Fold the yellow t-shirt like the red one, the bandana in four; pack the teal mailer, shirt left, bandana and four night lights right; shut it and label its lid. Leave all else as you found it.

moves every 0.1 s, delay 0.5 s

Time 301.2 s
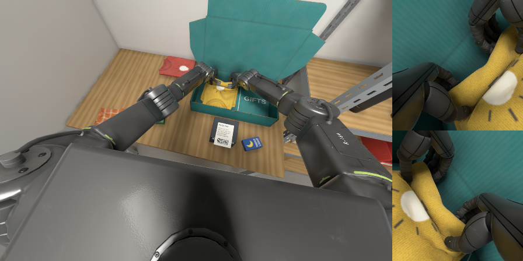C565 R552648392498599516487484598026t512520605i518558605m503558605r490558602l476560592e580579296 L526648399507599514456516412026t513480605i518441605m503442605r489442602l476440592e471586313

R500482492507501501500 L496482493506500496500
R500483492507501501500 L496482493506500497500
R500486493506501500500 L496486493505500497500
R499489495 L497489494504500498500
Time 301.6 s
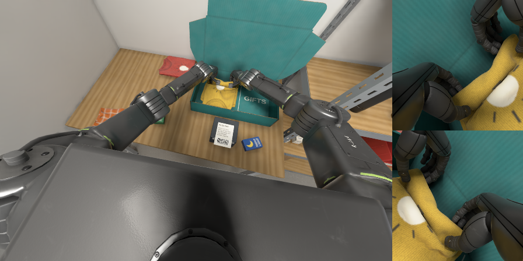C565 R553644391498598521487479597025t512521605i518558605m503558605r490558602l476560592e585579294 L525644398509598519456521413025t513479605i518442605m503441605r489442602l476440592e463591312

R500494496502501500500
L499497498
hold
R499499499
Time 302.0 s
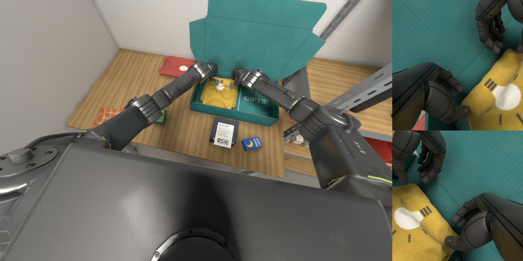C565 R553637389497595530489470595025t512521605i518558605m503558605r490558602l476560592e591581290 L524637397514595527457530415024t513479605i518442605m503442605r489442602l476440592e456594310

hold
hold
hold
hold
